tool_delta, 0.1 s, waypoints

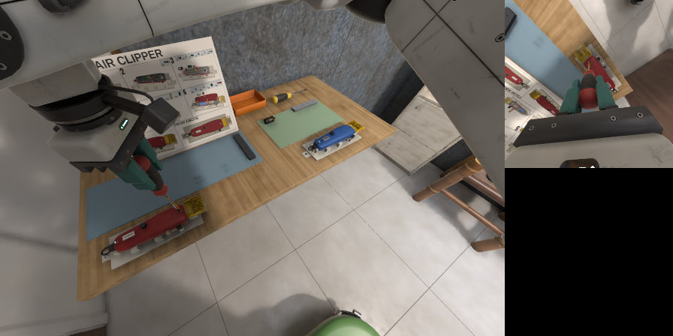R -178 242 161, 0 100 0, 0 0 -100, 29. Base. Head -28 54. Camera 1305, 0 81 58, 100 0 0

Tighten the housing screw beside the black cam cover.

R500501505500500510495 B500500500
